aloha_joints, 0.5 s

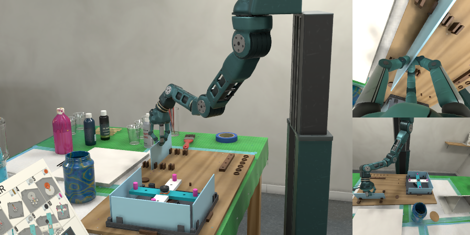R joints 54 36 63 26 -68 138, 438 -418 107, 0 -1 -100, -97 26 0, 0, tips 0 -12 152, 6 3 151, -6 3 152. Torso joints 713. Base. Camera 232 1608 753, 6 -97 -25, -100 -6 -3
[0.942, 0.625, 1.105, 0.448, -1.184, 2.408, 0.00, 0.000, -0.012, 0.152, 0.006, 0.003, 0.151, -0.006, 0.003, 0.152, 0.713, 0.000, 0.000, 0.000]

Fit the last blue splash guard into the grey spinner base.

[0.942, 0.623, 1.095, 0.450, -1.174, 2.403, 0.08, 0.000, 0.008, 0.142, -0.015, -0.008, 0.135, 0.015, -0.009, 0.135, 0.743, 0.000, 0.000, 0.000]
